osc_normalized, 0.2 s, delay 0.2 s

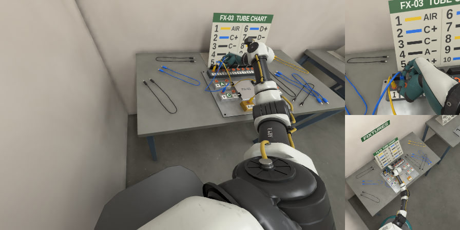R 580 -622 77, 39 54 -75, 81 -59 -1, 2, tips 17 35 106, 19 58 108, 7 46 62, -10 43 56, -22 42 50. Base. Head -27 48. Camera 142 -42 486, 46 -30 -84, -45 -89 7

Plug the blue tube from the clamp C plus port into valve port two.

[0.000, 0.000, 0.000, 0.000, 0.000, 0.000, 1.00, 0.000, 0.000, 0.000, 0.000, 0.000, 0.000, 0.000, 0.000, 0.000, 0.000, 0.000, 0.000, 0.000, 0.000, 0.000, 0.000, 0.000, 0.000, 0.000, 0.000]
